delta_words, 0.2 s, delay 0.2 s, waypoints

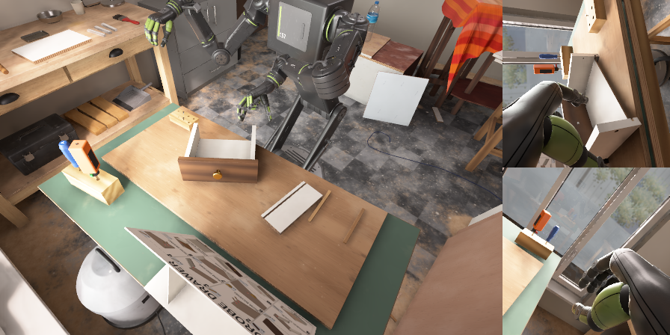R -367 495 1122, -27 87 -41, -48 -50 -72, 22, tips 15 28 124, 21 65 125, 4 66 125, -13 65 122, -28 68 110. L 25 653 843, -3 73 -68, 100 2 -1, 96, tips 15 10 124, 23 -99 126, 6 -103 125, -10 -40 66, -21 -39 60. Base. Camera 1594, 1 74 67, 100 -1 0

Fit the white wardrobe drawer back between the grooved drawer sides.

R right 1 up 1 near 1 tipaway 0 open 1t500500500i500500500m500501500r500500500l500500500 L right 1 up 7 near 43 tipaway 3 ccw 13 tipleft 7 open 1t500500500i500496499m500500499r500500500l500499499 B500500500
